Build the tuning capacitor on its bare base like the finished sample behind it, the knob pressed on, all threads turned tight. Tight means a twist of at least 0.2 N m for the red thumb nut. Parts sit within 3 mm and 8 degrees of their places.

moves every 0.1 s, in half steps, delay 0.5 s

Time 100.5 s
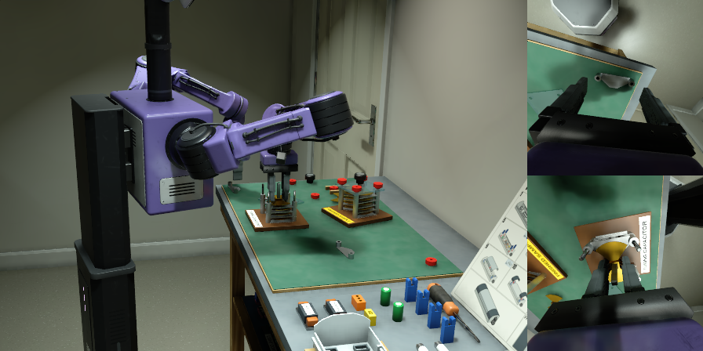C518 R513651667500600500402500479030e536574590 L479655736500600500470500595094e410581778

R500456500 L500546500
R502426501e486468486 L500558500e517518507
R504414498500504500500e482462481 L500552500
R516418479499516502500e479466462 L500534500
R531434458499530502500e477474441
R554452430499550502500e473488415
R568468409500566500540e466500396 L499498497500500500479
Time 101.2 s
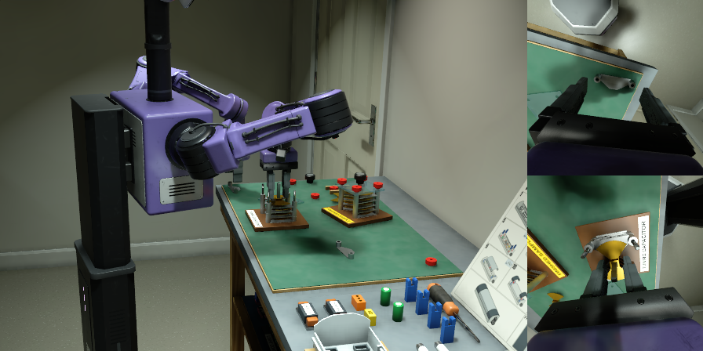C518 R513646667500600500402500479030e535571588 L480660736499600500470500595094e412582778

R579478396500580500540e461512390
R582484391498588499540e457522392 L500500500
R585488391497594501524e456530401
R585490391497596501500e456536411
R585492391498594499500
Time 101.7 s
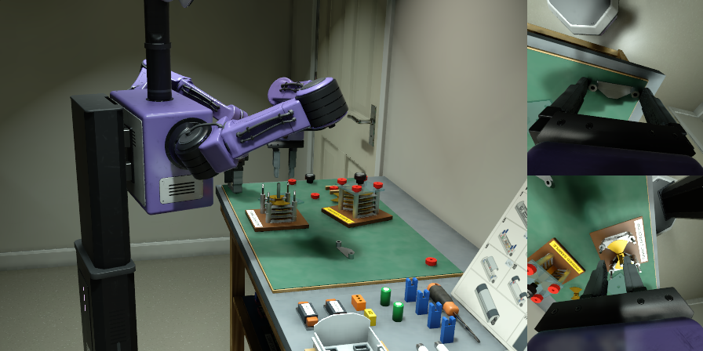C518 R520631660500600500400500499035e530567574 L479666736500600500470500595093e413584779

R585494391498590499500 L500496500
R580500397498580499500 L500478500
R572504406498568499500 L501454496500502500500
R556510427498550499500 L507434486500512500500
R541512446497534501500 L517426468500526500500
